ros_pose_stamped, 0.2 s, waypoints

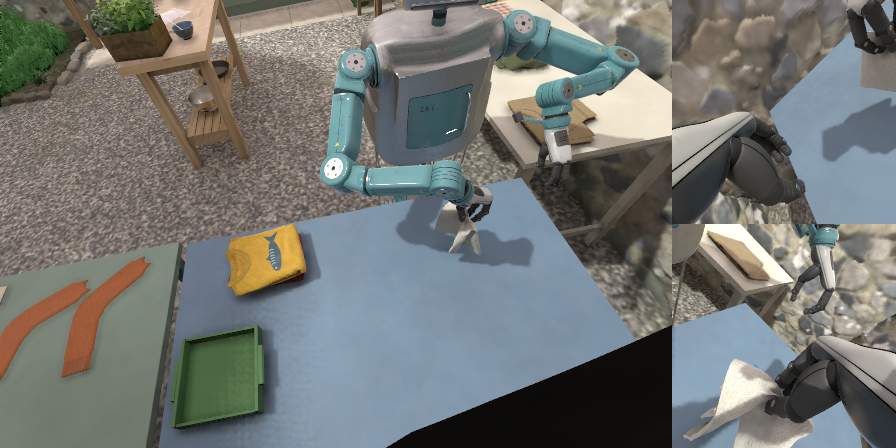R 461 -39 177, 0 0 -100, 2 100 0, 6, tips 14 27 126, 22 48 125, 2 49 127. L 413 207 197, 5 0 -100, -100 7 -5, 36, tips 15 -21 124, 21 -72 125, 4 -73 125. Base. Camera 948 -444 938, -60 4 -80, 23 97 -12
right_pose: {position: {x: 0.4607, y: -0.0388, z: 0.1772}, orientation: {x: -0.008, y: -1.000, z: -0.002, w: 0.002}}
right_gripper: {position: 0.0064}
right_thumb: {thumb_x: 0.0141, thumb_y: 0.0269, thumb_z: 0.1255}
right_index: {index_x: 0.0216, index_y: 0.0479, index_z: 0.1249}
right_middle: {middle_x: 0.0017, middle_y: 0.0488, middle_z: 0.1266}
left_pose: {position: {x: 0.4126, y: 0.2074, z: 0.1975}, orientation: {x: -0.681, y: 0.732, z: -0.017, w: 0.017}}
left_gripper: {position: 0.0362}
left_thumb: {thumb_x: 0.0150, thumb_y: -0.0211, thumb_z: 0.1241}
left_index: {index_x: 0.0210, index_y: -0.0721, index_z: 0.1251}
left_middle: {middle_x: 0.0041, middle_y: -0.0725, middle_z: 0.1250}
base: {forward: 0.0000, left: 0.0000, turn_left: 0.000}

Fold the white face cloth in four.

right_pose: {position: {x: 0.4775, y: -0.0494, z: 0.1819}, orientation: {x: -0.059, y: -0.998, z: -0.017, w: -0.002}}
right_gripper: {position: 0.0000}
right_thumb: {thumb_x: 0.0176, thumb_y: 0.0582, thumb_z: 0.1152}
right_index: {index_x: 0.0186, index_y: 0.0311, index_z: 0.1173}
right_middle: {middle_x: 0.0048, middle_y: 0.0387, middle_z: 0.1203}
left_pose: {position: {x: 0.4139, y: 0.2049, z: 0.1980}, orientation: {x: -0.669, y: 0.743, z: -0.018, w: 0.017}}
left_thumb: {thumb_x: 0.0152, thumb_y: -0.0211, thumb_z: 0.1241}
left_index: {index_x: 0.0210, index_y: -0.0720, index_z: 0.1251}
left_middle: {middle_x: 0.0041, middle_y: -0.0734, middle_z: 0.1249}
base: {forward: 0.0000, left: -0.0002, turn_left: 0.000}
